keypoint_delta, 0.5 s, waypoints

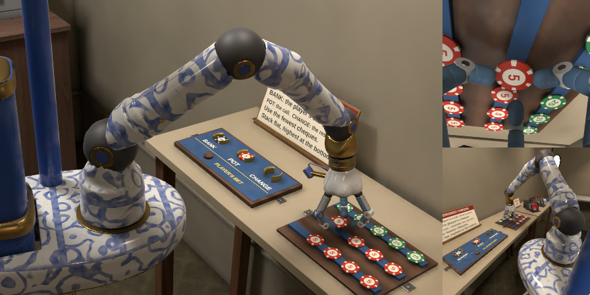R 335 883 1192, 16 98 -12, 92 -11 37, 40, tips 0 -31 133, 23 14 132, -22 13 132. Base. Camera 912, 3 50 86, 100 -5 0

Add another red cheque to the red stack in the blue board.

R439483593501500500495502492t500502499i499498500m500500500 B500500500
